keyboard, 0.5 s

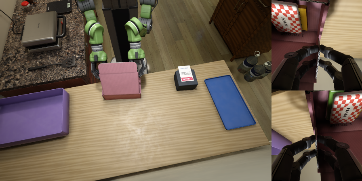R -232 739 449, 1 77 -63, 100 -3 -2, 0, tips 19 -7 145, 18 5 146, -18 7 146, -18 -5 146. L -21 740 459, 5 77 -63, 99 3 11, 0, tips 19 10 145, 18 -2 143, -18 -5 146, -18 7 145. Base. Camera 897, -4 90 43, 100 4 0

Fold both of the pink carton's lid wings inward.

R> a2 f19 w16 k12 q1 L> f19 w16 k12 e1 l1
